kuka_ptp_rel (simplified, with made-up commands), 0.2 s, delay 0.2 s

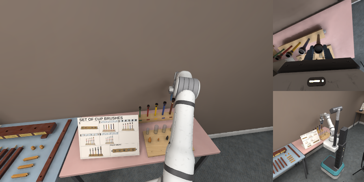R joints 31 50 63 0 68 -9, 648 -348 238, -1 1 -100, -37 -93 0, 33. Torso joints 549. Base. Camera 10 131 819, 81 -18 -56, -22 -98 0

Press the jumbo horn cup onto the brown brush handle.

PTP_REL {A1 -0.01, A2 0.50, A3 0.29, A4 0.00, A5 -0.78, A6 0.01}
GRIP(0.0)
